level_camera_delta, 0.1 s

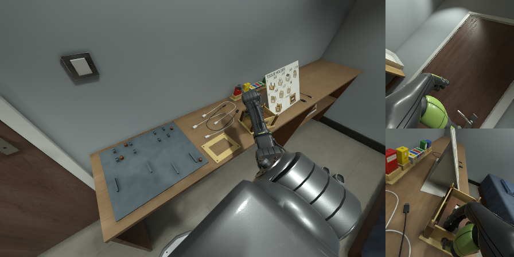R 339 540 646, -10 97 22, 93 0 38, 20, tips 15 29 124, 24 64 126, 6 64 125, -10 40 67, -22 40 59. L -486 243 -182, -24 0 97, 92 33 23, 96, tips 15 12 123, 21 -106 124, 4 -106 125, -13 -107 122, -28 -104 102. Base. Head -40 45. Camera 631, 0 71 70, 100 0 0

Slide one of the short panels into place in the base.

R500500500500500500490t500505500i500494500m500495500r500500500l500500500 L500500500500500500500 B500500500 E500500
